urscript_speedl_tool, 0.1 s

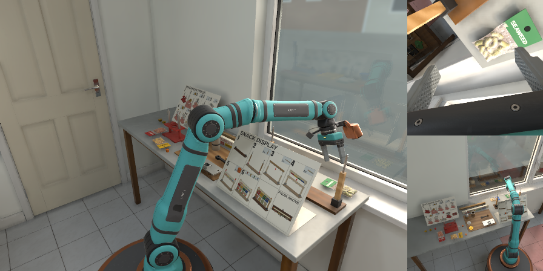R 567 612 1039, 22 91 -36, -20 41 89, 98. Base. Camera 779, -1 42 91, 100 2 0

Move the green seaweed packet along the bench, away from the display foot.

speedl(in_tool([-0.015, 0.042, 0.024, -0.12, 0.05, 0.76]), a=5)
rq_move(27)
set_base([0.000, 0.000, 0.00])
